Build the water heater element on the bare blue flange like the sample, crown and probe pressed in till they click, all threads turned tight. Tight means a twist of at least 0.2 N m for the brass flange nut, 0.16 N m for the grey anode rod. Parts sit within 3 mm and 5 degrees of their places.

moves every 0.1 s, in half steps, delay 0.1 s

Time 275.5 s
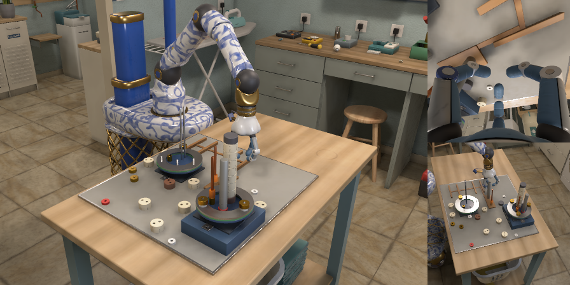C526 R528658538501599490600498495030t500477633i520511632m480512632e494562611

R513526385501512496500
R485524399
R475518427500502497500
R481508458
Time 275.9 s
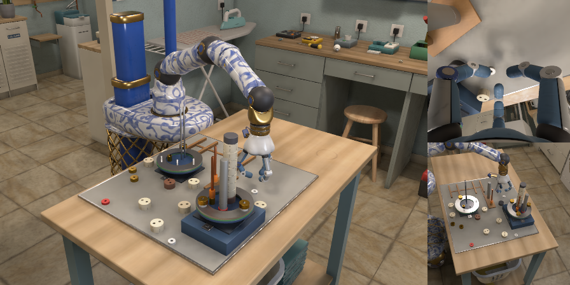C526 R532663514502600493599497486030t500477633i520511632m480512632e496589590

hold
hold
R500500500
R500504500
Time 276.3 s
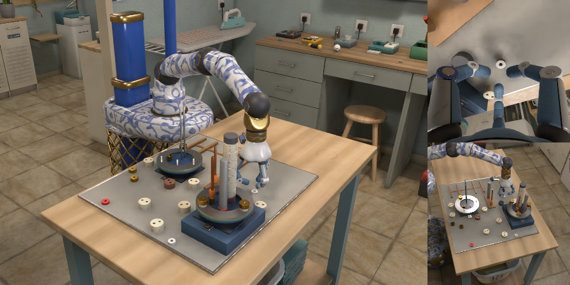C526 R531664511503600492599496486030t500477633i520511632m480512632e495591589

R503524505498500499500
R505544509
R504542508
R502528504
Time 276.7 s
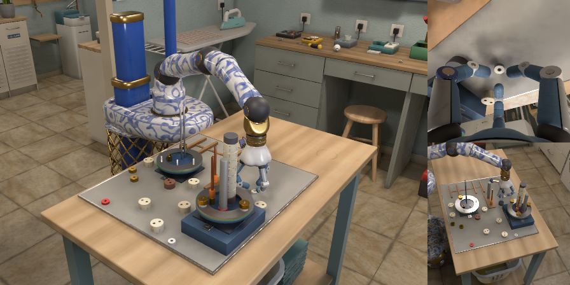C526 R532671512504600492599495486030t500477633i520511632m480512632e496591589

R500514500
hold
Ri501501501
Rt500499501
Rt500502501i499499501m502499500
Rt500504501i497498501m504498500
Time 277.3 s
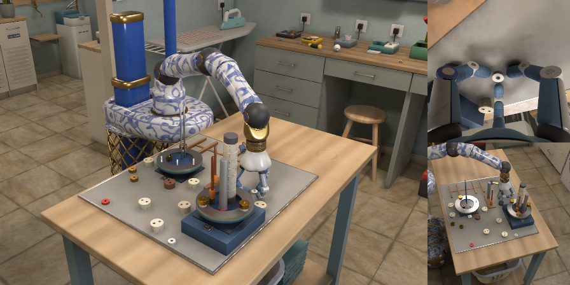C526 R532673512504600492599495486029t500477632i520511632m480512632e496592589

R500504500
Rt500504500i496498500m504497500
R500506500t500503500i496498500m504497500
Rt500503500m504497500
